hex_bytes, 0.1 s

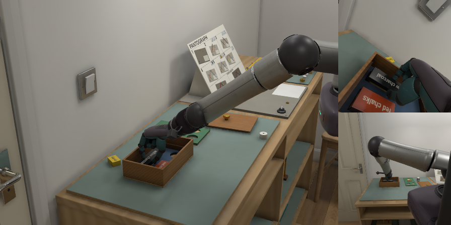R -78 715 1291, -25 96 10, -86 -26 44, 15, tips 15 26 124, 15 66 125, 7 45 63, -10 42 56, -22 42 51. Base. Camera 768, -1 40 92, 100 2 0

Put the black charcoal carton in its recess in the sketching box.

8027F980E8297E17FDFFA800800800800800800800800800800800800800800800800800800
